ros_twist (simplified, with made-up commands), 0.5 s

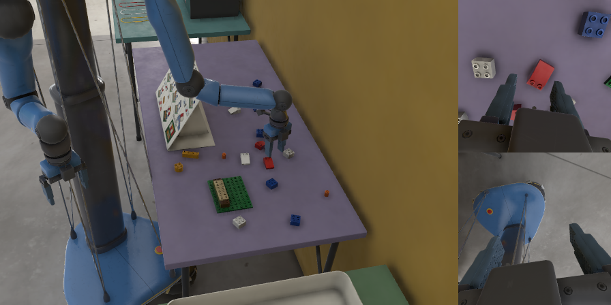R 229 -230 994, 0 0 -100, 0 -100 0, 94. L 355 512 836, 0 -1 -100, -14 -99 1, 49. Base. Camera 1223 -549 1969, -55 53 -65, 66 75 4

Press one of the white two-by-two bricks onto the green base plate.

right_twist: {linear: {x: 0.000, y: 0.000, z: 0.000}, angular: {x: 0.00, y: 0.00, z: 0.00}}
right_gripper: {position: 0.094}
left_twist: {linear: {x: -0.113, y: 0.195, z: -0.018}, angular: {x: -0.01, y: 0.00, z: 0.29}}
left_gripper: {position: 0.049}
cmd_vel: {linear: {x: 0.000, y: 0.000}, angular: {z: 0.000}}
